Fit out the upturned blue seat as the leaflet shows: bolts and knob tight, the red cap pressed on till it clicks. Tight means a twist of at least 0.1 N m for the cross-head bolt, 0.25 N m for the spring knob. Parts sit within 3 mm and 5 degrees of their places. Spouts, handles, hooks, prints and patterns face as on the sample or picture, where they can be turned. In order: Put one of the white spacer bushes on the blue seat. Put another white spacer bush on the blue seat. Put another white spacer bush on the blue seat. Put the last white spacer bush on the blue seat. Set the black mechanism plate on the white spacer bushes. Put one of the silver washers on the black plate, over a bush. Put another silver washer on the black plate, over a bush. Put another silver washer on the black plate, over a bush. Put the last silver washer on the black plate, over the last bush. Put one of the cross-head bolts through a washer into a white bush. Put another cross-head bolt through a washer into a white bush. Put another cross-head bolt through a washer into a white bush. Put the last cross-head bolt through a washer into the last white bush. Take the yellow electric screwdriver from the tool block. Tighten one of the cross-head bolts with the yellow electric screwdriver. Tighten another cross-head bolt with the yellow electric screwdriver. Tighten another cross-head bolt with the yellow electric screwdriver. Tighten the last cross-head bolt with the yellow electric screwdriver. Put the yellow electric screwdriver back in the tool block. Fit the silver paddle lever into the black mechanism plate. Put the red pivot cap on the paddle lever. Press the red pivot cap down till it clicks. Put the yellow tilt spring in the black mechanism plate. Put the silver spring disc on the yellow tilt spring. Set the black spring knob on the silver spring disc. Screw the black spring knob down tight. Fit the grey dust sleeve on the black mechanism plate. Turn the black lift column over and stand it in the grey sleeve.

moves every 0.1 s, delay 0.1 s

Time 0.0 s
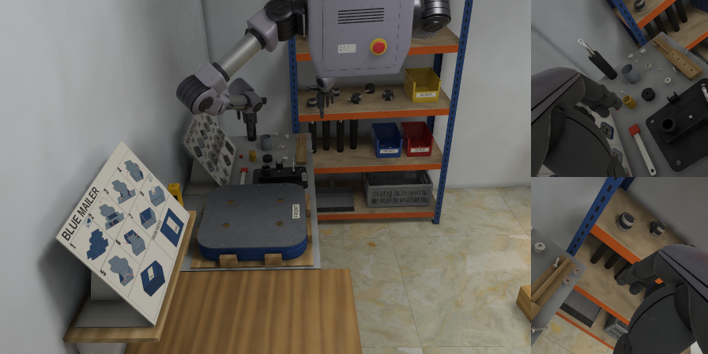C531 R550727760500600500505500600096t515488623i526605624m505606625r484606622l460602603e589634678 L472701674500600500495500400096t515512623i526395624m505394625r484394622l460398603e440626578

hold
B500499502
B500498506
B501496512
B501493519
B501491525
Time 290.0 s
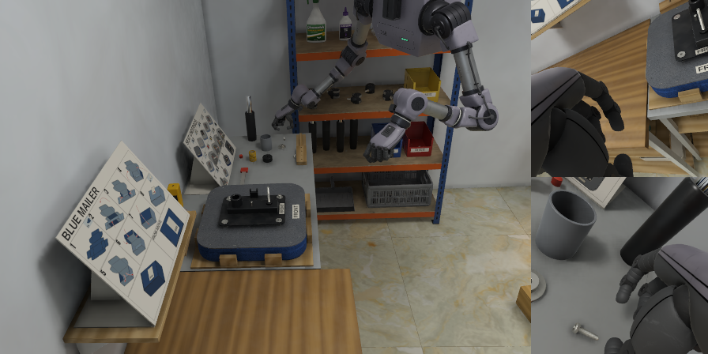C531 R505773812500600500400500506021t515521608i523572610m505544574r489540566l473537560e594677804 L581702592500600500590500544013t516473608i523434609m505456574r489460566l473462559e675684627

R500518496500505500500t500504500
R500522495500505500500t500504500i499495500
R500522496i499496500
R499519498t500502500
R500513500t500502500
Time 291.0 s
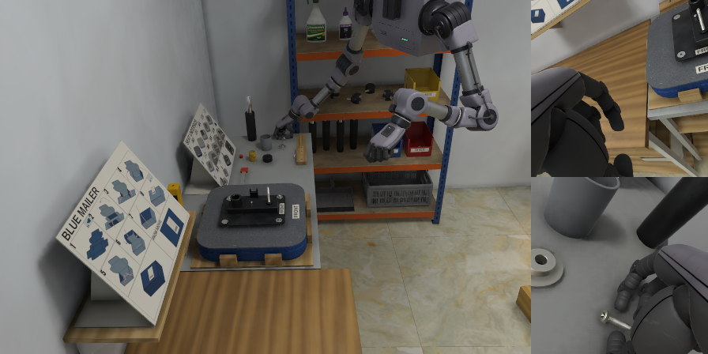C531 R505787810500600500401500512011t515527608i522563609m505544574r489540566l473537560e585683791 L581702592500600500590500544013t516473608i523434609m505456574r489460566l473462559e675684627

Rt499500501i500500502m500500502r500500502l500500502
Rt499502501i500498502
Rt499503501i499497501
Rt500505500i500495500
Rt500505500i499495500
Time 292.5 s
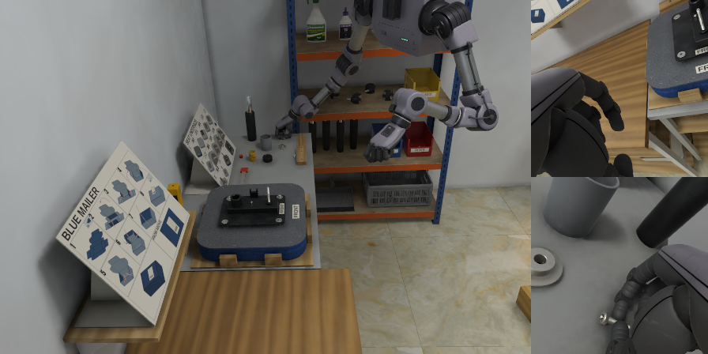C531 R504787810500600500401500512000t516537608i521550609m505544571r489540563l473538557e585683791 L581702592500600500590500544013t516473608i523434609m505456574r489460566l473462559e675684627

Rm500500497r500501498 L499501500t500502500i500498500
R500495500 L495504499501501500500t500505500i501495500
R500488499l500501499 L489508499502503501500
R500479496t501504499i500496498r500501499 L483511499503504502500
R499473491499500499500t501505498i499495497m500500499l500501498 L479514499504505503500
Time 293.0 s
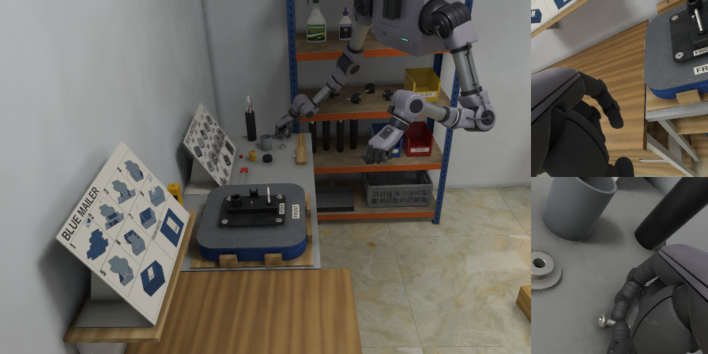C531 R505784810500600500401500512000t515537608i521550609m505544567r488541560l473538555e587683793 L579703592500600501591500542019t516477608i523430609m505456574r489460566l473462559e672685628

R497470480497498499500t501506498i499494496m500501498r500501498 L475515499505506503500
R495470466495497499500 L473515499505506503500
R494474456494496498500t502506498i500493496m500500497r500501497l500501498 L471513500505506504500
R493480452494495497500 L471512502505506505500
R493483449493494497500 L470512503505507506500
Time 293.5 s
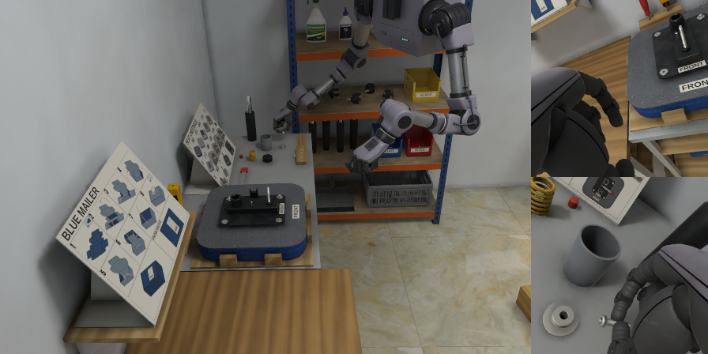C531 R502769797502600495400503509000t515538608i521550610m505545565r488542558l472539553e595679801 L565711592495599511595501532020t516478608i523429609m505456574r489460566l473462559e660688629

R492483448493494497500 L470510504505507506500
R493484449493495497500 L470508505504506506500
R492485448493495497500m500501499 L470507505504505506500
R492485448493495497500 L469507506504505506500
R492484449493495498500 L470505507504505506500
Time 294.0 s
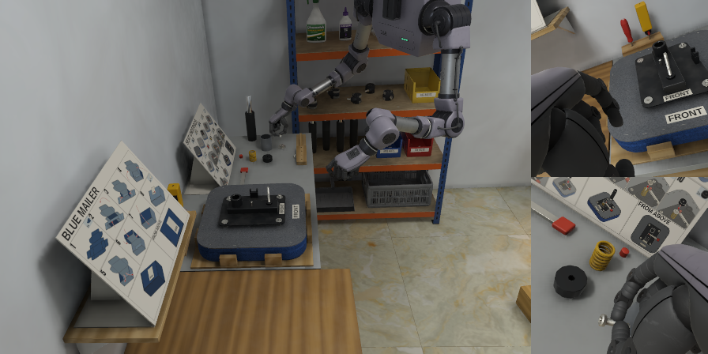C531 R498761769508598483400508498000t515538608i521550610m505544563r488543556l472540551e594683793 L549716596487597521597508521020t516478608i523429609m505456574r489460566l473462559e646689631

R493484450493495498500 L470503508504505507500
R493485450493495497500 L471502509504505507500
R492485449493495497500 L471501510504505507500
R492484448493495497500 L470500510504505507500
R493485449493495498500 L470499510503505507500
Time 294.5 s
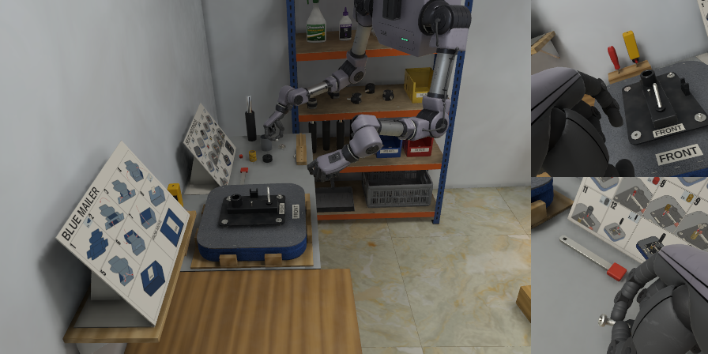C531 R493752741514595472401511488000t515538608i521550610m505545563r488543556l472540551e588689778 L532718601478593530597519513020t516478608i523429609m505456574r489460566l473462559e633688632

R493485449493495498500 L471498511503504507500
R493484448493495497500 L471497513504504507500
R492484449494495497500 L471496513503504507500
R492485449494495497500 L472495513503504507500
R493485450493495498500 L473494514503503506500
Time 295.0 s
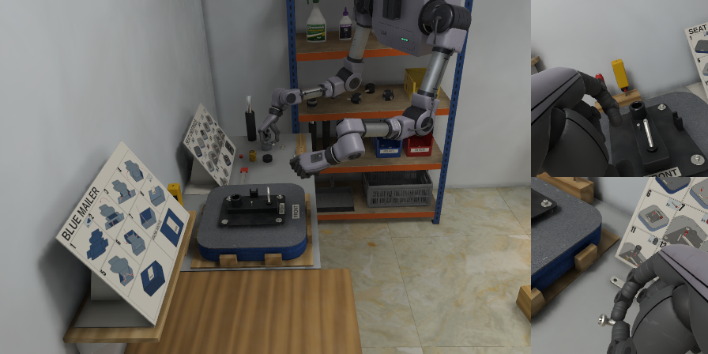C531 R489744713521590462404513477000t515538608i521550610m505545563r488543556l472540551e580690759 L516717608470587538595530506020t516478608i523429609m505456574r489460566l473462559e621685634

R493485449493495498500 L473494514503503506500
R493485448493495497500 L472493515503503507500
R492484447493495497500i499492494 L473491515503503507500
R492485450494495498500 L475491515502503506500
R492485449493495498500 L475491516502503506500
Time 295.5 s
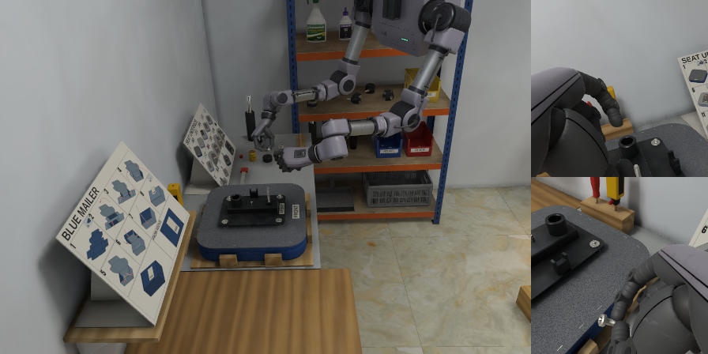C531 R485735685529584454407514466000t515538608i521550610m505545563r488543556l472540551e570686741 L501713617463581545591541502020t516478608i523429609m505456574r489460566l473462559e610681635

R492484449493495498500 L475490516503503507500
R493484448493495498500 L475489517503502507500
R493485448494495497500 L476490518502502506500
R493485450494495497500 L477497518502502504500
R492485454494496498500 L480504517501502503500
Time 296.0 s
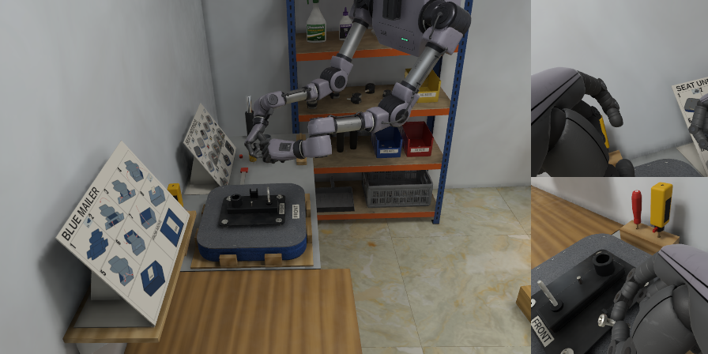C531 R480727657538576447411513456000t515538608i521550610m505545563r488543556l472540551e558675724 L488708626456574551586551500020t516478608i523429609m505456574r489460566l473462559e600676637

R494488460495497499500 L485510515
R495491469496497499500 L490512511
R497494477497498499500 L493511507
R497495484498499500500 L495508504
R500498492 L498503502
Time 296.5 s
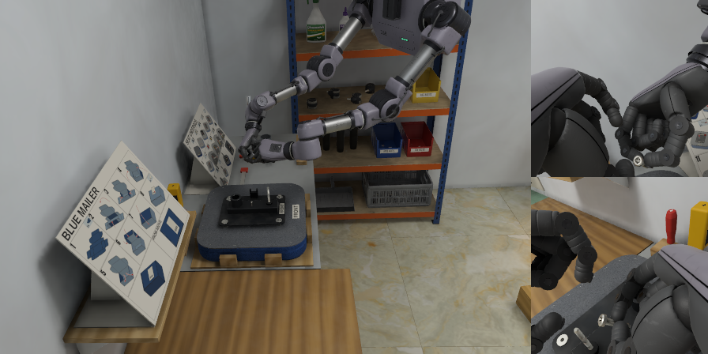C531 R477721638543570444415512449000t515538608i521550610m505545563r488543556l472540551e544658713 L481711633455572553585553499020t516478608i523429609m505456574r489460566l473462559e594671638

hold
hold
hold
R499500500
hold
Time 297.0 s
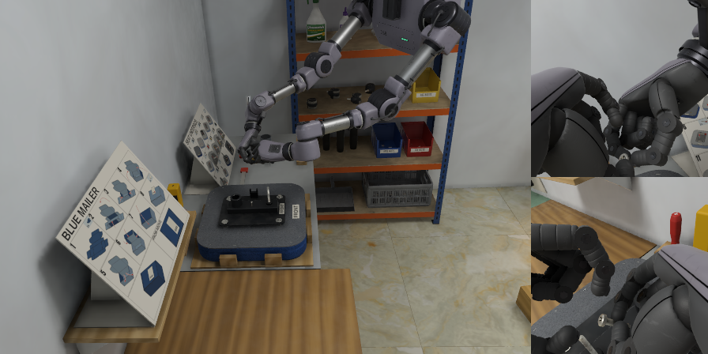C531 R477720635543570443415511449000t515538608i521550610m505545563r488543556l472540551e543655712 L480713634455572552585553499020t516478608i523429609m505456574r489460566l473462559e593671639

hold
hold
L500502499500498501500t500498500i500502500
L500503498500497503500t500495500i500505500
L500505498499497504500
L499505497498496504500i500505500
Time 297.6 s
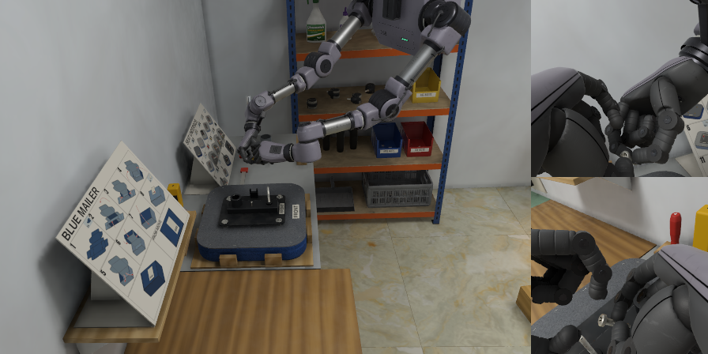C531 R477720635543570443415511449000t515538608i521550610m505545563r488543556l472540551e543655712 L480713634452571551583556501016t516475608i523432609m505456574r489460566l473462559e594671639

L497507499498496504500i500505500
L496508502499497503500t500499500i500505500
L496506502t500498500i500505500
L497504501t500497500i500505500
Lt500496500i500505500
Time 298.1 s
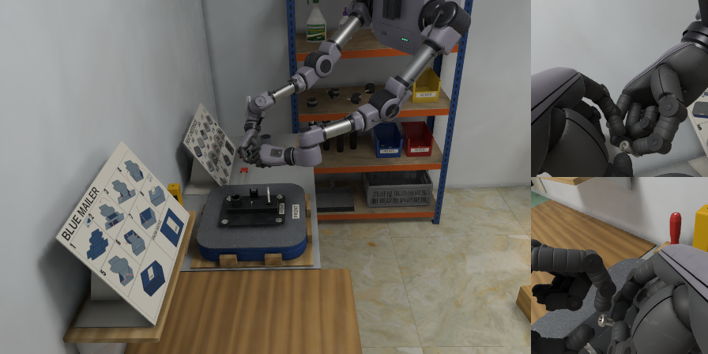C531 R477720635543570443415511449000t515538608i521550610m505545563r488543556l472540551e543655712 L478717634446570547580560504009t516472608i522440610m505456574r489460566l473462559e594671639

Lt500496500i500505500
L500500500t500496500i500505500
Lt500496500i500505500
Lt500496500i500501500
Lt500500499i500501499
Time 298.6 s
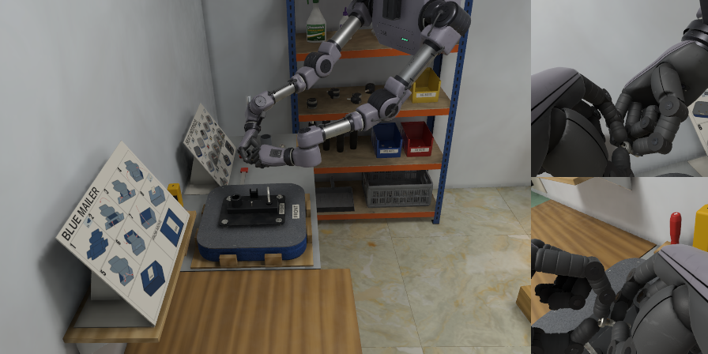C531 R477720635543570443415511449000t515538608i521550610m505545563r488543556l472540551e543655712 L478717634446570547580560504000t516466609i521447610m505456574r489460566l473462559e593671638

Lt501498498i500503498m500500499r500500499l500500499
L500500501500500501500t501497498i500505497m500500497r500500497l500500497
hold
Lt501495498i500505497m500500497r500500497
Li500505498m500500497r500500497l500500498
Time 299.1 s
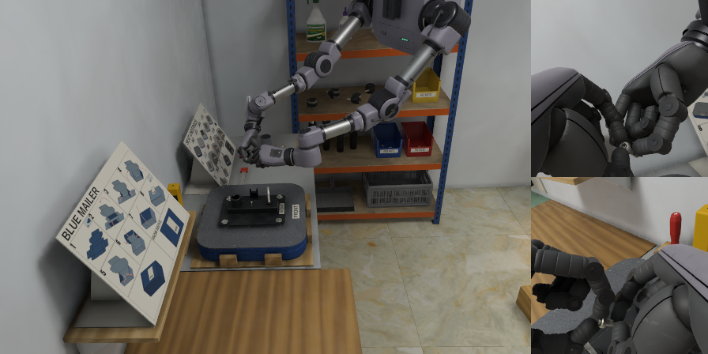C531 R477720635543570443415511449000t514538608i521550610m505545563r488543556l472540551e543655712 L478717634445569547580560504000t516466608i521447609m505456571r489460563l473462556e593671638

Rt503505498i499491493 Lm500500497l500500498
Rt503504499i500493495 Lm500500497r500500497l500500498
Rt501501500i500498499 Lm500500497r500499497l500499498
Rt499500500i500501500
Rt500499500 Lm500500497r500499498l500499498
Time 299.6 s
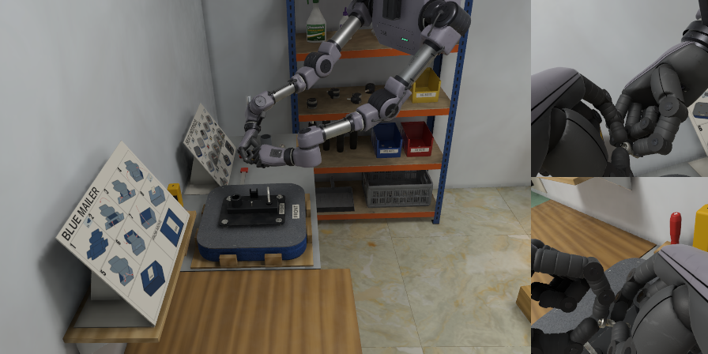C531 R477720635543570443415511449000t515537608i521550610m505545563r488543556l472540551e543655712 L478717634445569547580560504000t516466608i521447609m505456567r489460559l473462554e593671638

Ri500501500
Rt500498500i500502500
Rt500497500i500504500 Lm500499498r500499499l500499499
Rt501493500i501508500m500499503r500499503l500499502
Rt501490501i501511500m500499506r500498506l500499504
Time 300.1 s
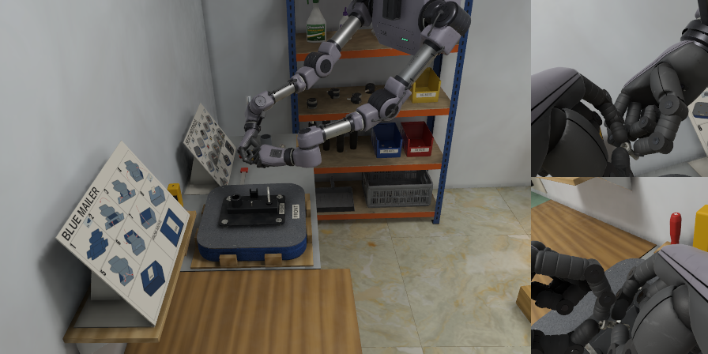C531 R477720635543570443415511449000t514534608i521554610m505545563r488543556l472540551e543655712 L478717634445569547580560504000t516466608i521447610m505455563r488458557l472460552e593671638

Rt501493501i501510500m500500507r500497507l500499504
Rt501497500m500500506r500499505l500499505
Rt500501499m500500505r500500504l500499504
Rm500499504l500499503
Rr500500502
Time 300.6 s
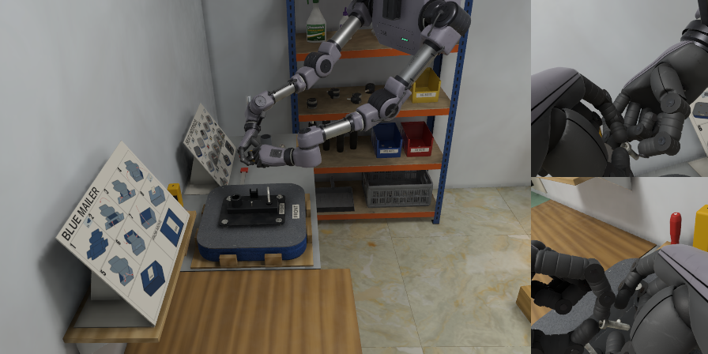C531 R477720635543570443415511449012t515527609i523565610m505544572r489540565l473538558e543655712 L478717634445569547580560504000t516466608i521447610m505455562r488458556l472460551e593671638

R499499501l500500501
R494495507
R487490516 L500499499
R482490527501500500500 L503496497
R481494535502501501500 L507492495500500499500
R485504542503503503500 L514492491498500497500
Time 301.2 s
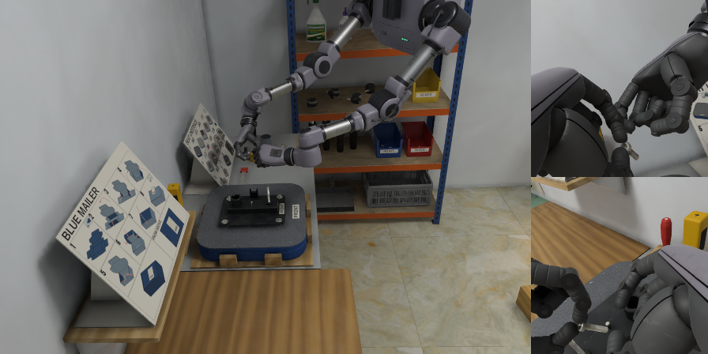C531 R473717640543570443415511449011t515528608i523565610m505543574r489540566l473538559e542657716 L478717634445569547580560504000t516466608i521447610m505455562r488458556l472460551e594671639

R490512548505503504500 L520492486496500495500
R495515552506503505500 L527494481493499491500
R497513552507503505500 L531497479491498488500
R500511553508503505500 L533499478490499487500
R502509553508503505500 L534499477489499486500
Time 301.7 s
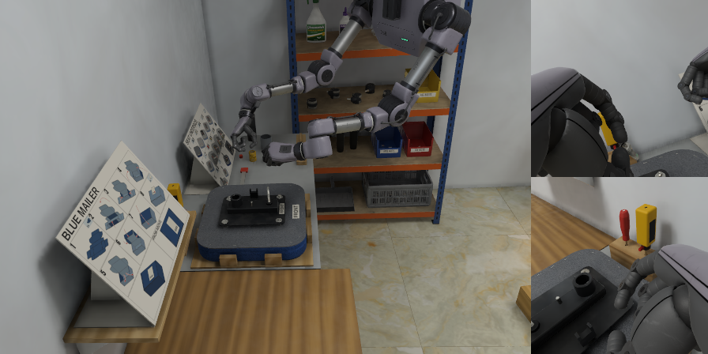C531 R467722668535578449411510454011t515528608i523565610m505543574r489540566l473538559e548671730 L490713625454580539586550500000t516466608i521447610m505455562r488458556l472460551e603679642

R506506552508503505500 L534498476489499486500
R510503551509502505500 L533499477490499486500
R513500550509501506500 L531500479490499487500
R516497550510501506500 L527500481491500488500
R519494550510501506500 L522500485493500490500
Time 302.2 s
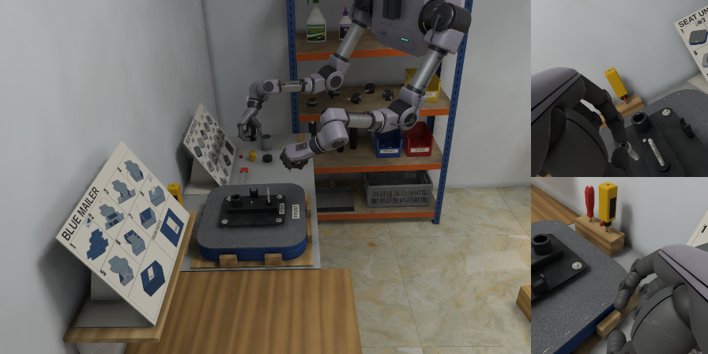C531 R471725694525588459409508460011t515528608i523565610m505543574r489540566l473538559e560683747 L507713612472593523595530495000t516466608i521447610m505455562r488458556l472460551e611683641

R522491546510500506500 L516500488495500493500
R526487545510499506500 L509500494497500496500
R529484542510499506500
R532481539511499506500
R534478535510498506500
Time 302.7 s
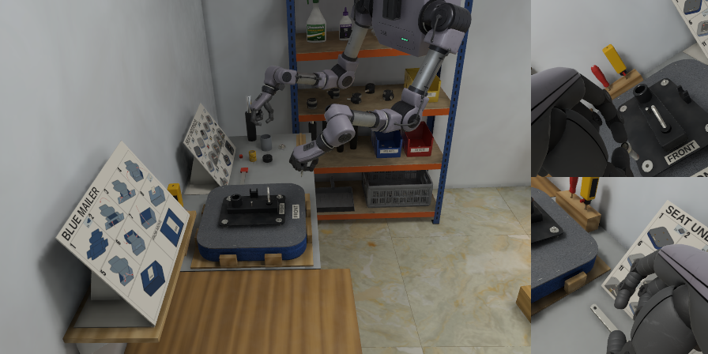C531 R485719722513597479408504462011t515528608i523565610m505543574r489540566l473538559e576688768 L516713605485598513598516493000t516466608i521447610m505455562r488458556l472460551e613683640

R535476530509497506500
R535475526509497505500
R532476521507497504500
R526480515505498503500
R519486510504498502500
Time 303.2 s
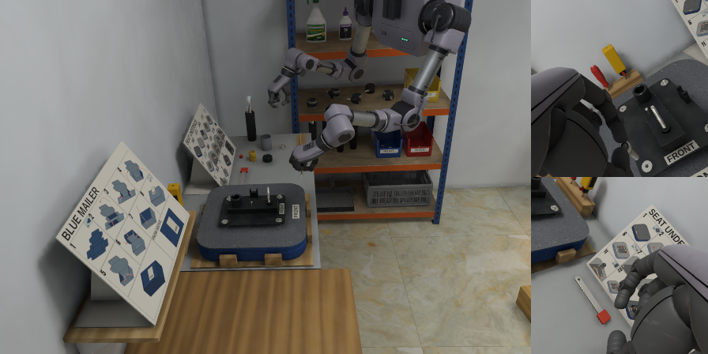C531 R503707737503600496409501458011t515528608i523565610m505543574r489540566l473538559e591686786 L516713605485598513598516492000t516466608i521447610m505455562r488458556l472460551e613683640

R513490506503498502500
R507495503
L500500500
hold
hold
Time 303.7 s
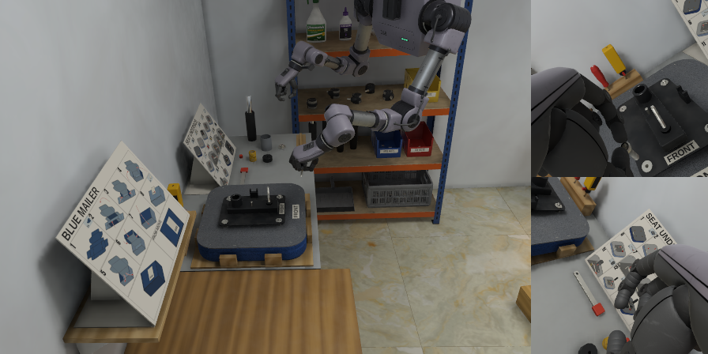C531 R509702741500600500410500456011t515528608i523565610m505543574r489540566l473538559e595684791 L516713605485598513598516492000t516466608i521447610m505455562r488458556l472460551e613683640

hold
B507500497
B518500491
B531500484
B543500477
R498499500 B552500472
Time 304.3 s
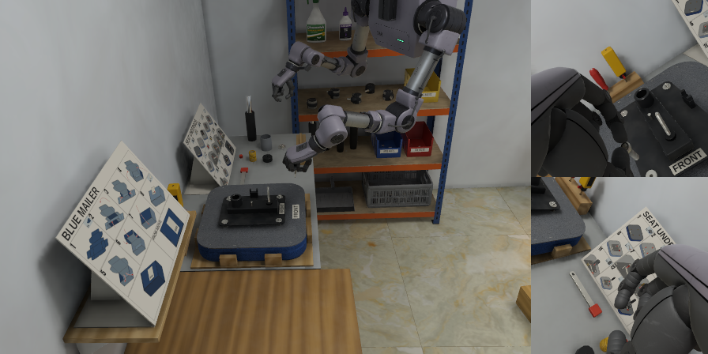C531 R504702741500600500409500459011t515528608i523565610m505543574r489540566l473538559e591684789 L508713605485598513598516490000t516466608i521447610m505455562r488458556l472460551e605683637

B559500469
B563500467
B565500466
B563500467
B560499469
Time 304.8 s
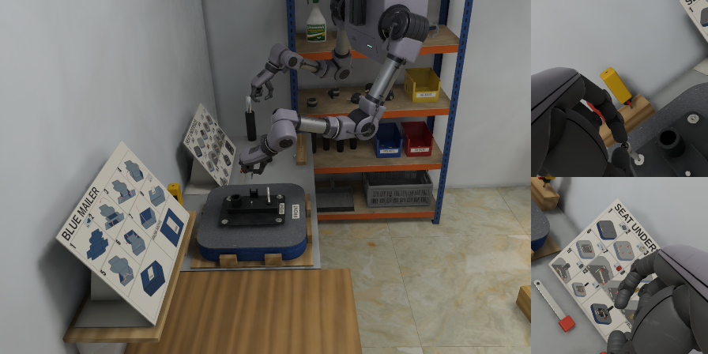C531 R480702742500600500405500469011t515528608i523565610m505543574r489540566l473538559e572684781 L468713607486598515596516479000t516466608i521447610m505455562r488458556l472460551e568683628

B553499472
B544500477
B531500483
B519500489
B508500496
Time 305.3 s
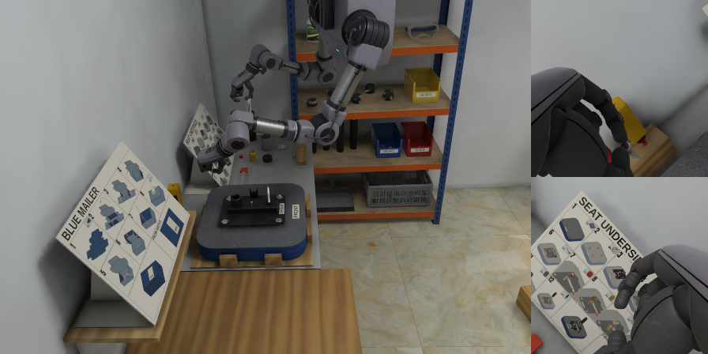C531 R459702746500600500402500479011t515528608i523565610m505543574r489540566l473538559e555684776 L435713613488598516594516470000t516466608i521447610m505455562r488458556l472460551e537683624

hold
hold
hold
hold
hold
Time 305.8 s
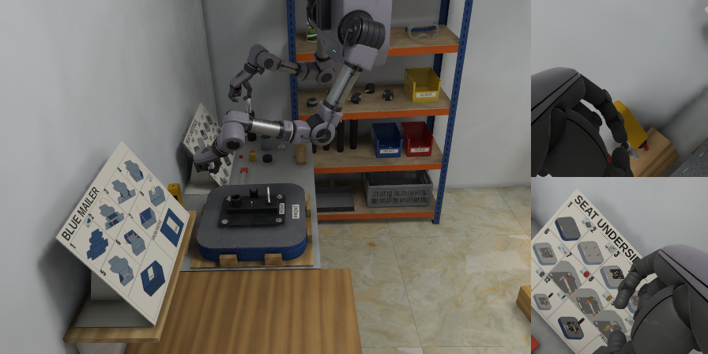C531 R458702747500600500402500479011t515528608i523565610m505543574r489540566l473538559e553684776 L433713613488598516594516469000t516466608i521447610m505455562r488458556l472460551e534683624

R499502499 L500501500
R495509496499497498500 L501505498499500499500
R490519492498494496500 L503511496498500499500
R485527487496492494500 L505519494497500498500
R483534481495490493500 L508527492496500497500
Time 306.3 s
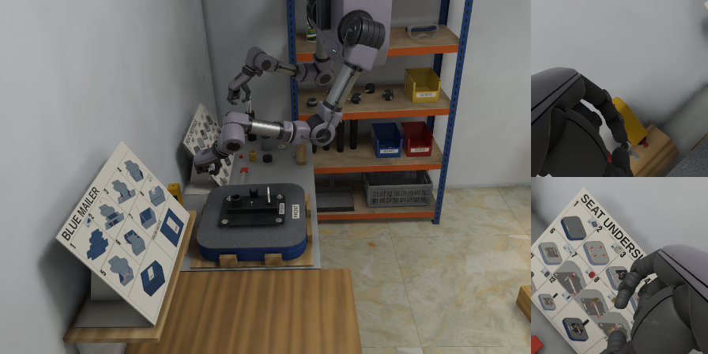C531 R456706745503600499403503475011t515528608i523565610m505543574r489540566l473538559e551685773 L433715613489598515594515469000t516466608i521447610m505455562r488458556l472460551e535684623

R481536475494488494500 L510534489495499496500
R480537469492486494500 L511541487495499496500
R481534465490486495500 L512542486494499496500t501495498i500506496r500499499
R482530462489486496500 L511540487494500496500
R485527457488486497500 L509536490495500496500
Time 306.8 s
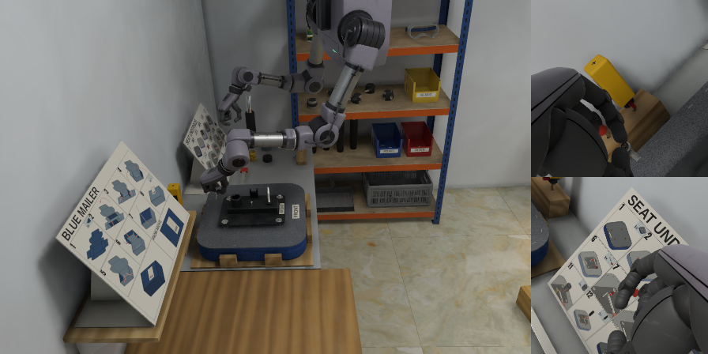C531 R447723733515598489411509455011t515528608i523565610m505543574r489540566l473538559e538690759 L438732607495600507595507469000t516466608i521447610m505455562r488458556l472460551e538685622

R486522455488487499500 L506528492496499497500
R488518452487487500500 L504521496
R490514450487487500500 L502514499
R491509450487488501500 L500507500
R493505450487489502500
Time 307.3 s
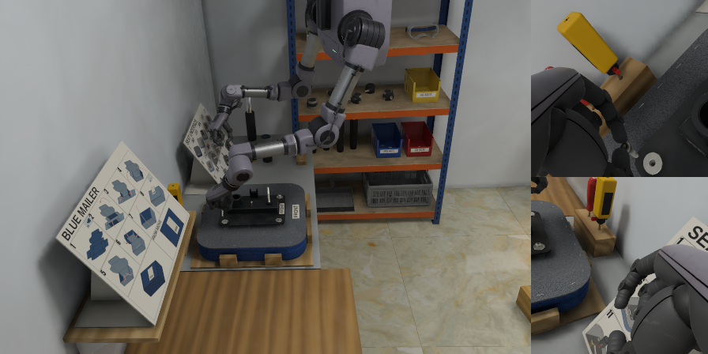C531 R439736705524593471428497431011t515528608i523565610m505543574r489540566l473538559e524689743 L442748603500600500595500469000t515467609i521448609m505455562r488457555l472460551e537685621

R495503448486489502500
R496500447486490502500
R498496448487491503500
R500493448487491504500
R502491448487492504500
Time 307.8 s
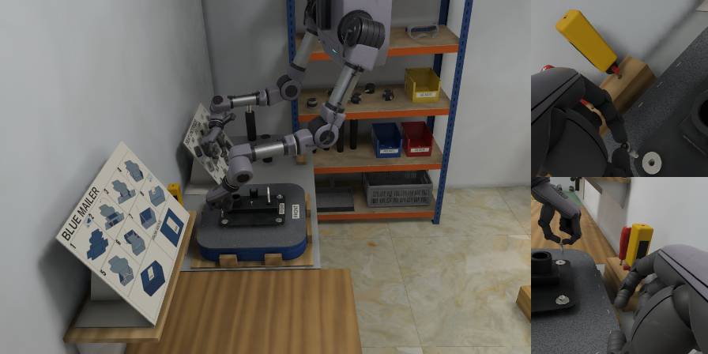C531 R436737677528584454443476421011t515528608i523565610m505543574r489540566l473538559e511683729 L441749602500600500595500469000t515467609i521448609m505455562r488457555l472460551e537685621

R502489450488493504500
R505488452488493503500
R506486453488493503500
R506486459490495503500
R506488467492496503500
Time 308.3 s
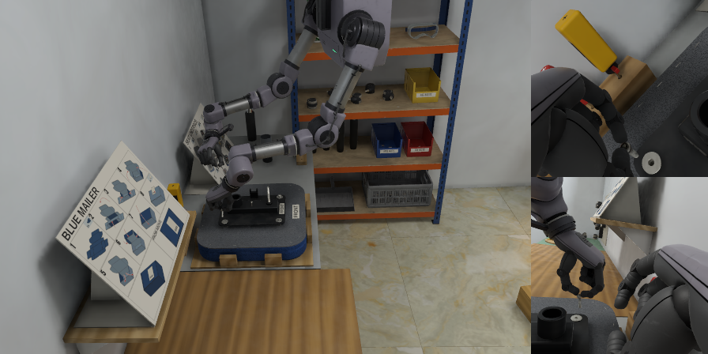C531 R437731649530574440457454422011t515528608i523565610m505543574r489540566l473538559e502675717 L442749603500600500595500469000t515467609i521448609m505455562r488457555l472460551e537685621

R505492477495497502500
R503494485497498501500 Li500505497
R501496492498499501500
hold
hold
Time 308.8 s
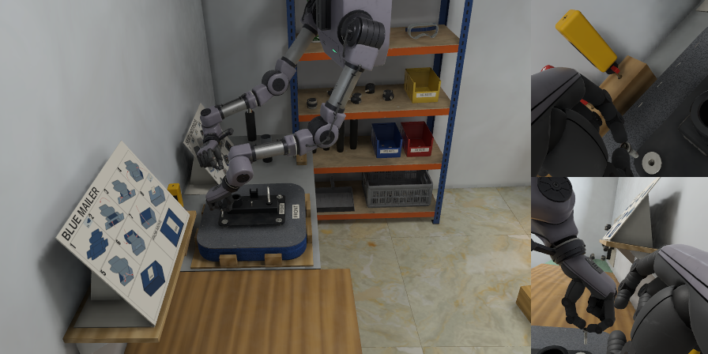C531 R439726637530570435463446425011t515528608i523565610m505543574r489540566l473538559e498670712 L441749602500600500595500469000t515467609i521448609m505455562r488457555l472460551e537685621

hold
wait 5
L501501500
L501503501
L502505501
L502506501
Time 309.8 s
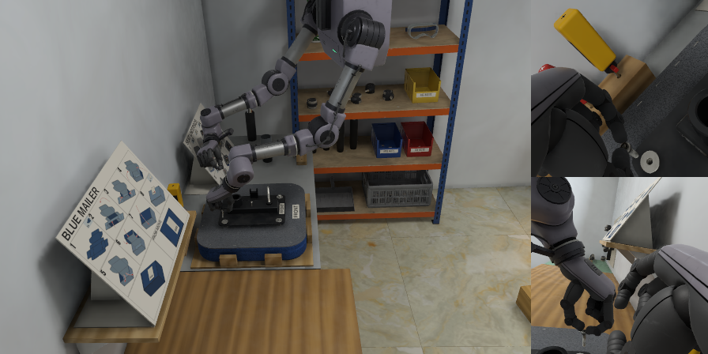C531 R439726637530570435463446425011t515528608i523565610m505543574r489540566l473538559e498670712 L442750603500600500595500469000t515467609i521448609m505455562r488457555l472460551e537685621

L502506501
L502505501
L501505502
L501505501
L500504500
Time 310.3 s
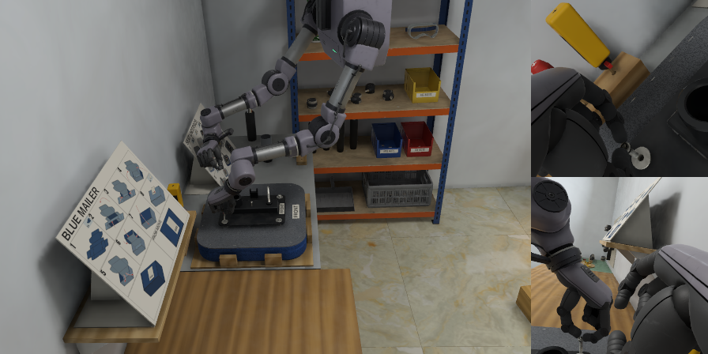C531 R439726637530570435463446425011t515528608i523565610m505543574r489540566l473538559e498670712 L443753603500600500595500469000t515467609i521448609m505455562r488457555l472460551e538685622

L500504500
L500504500
L500504500
L500503500
L500503500
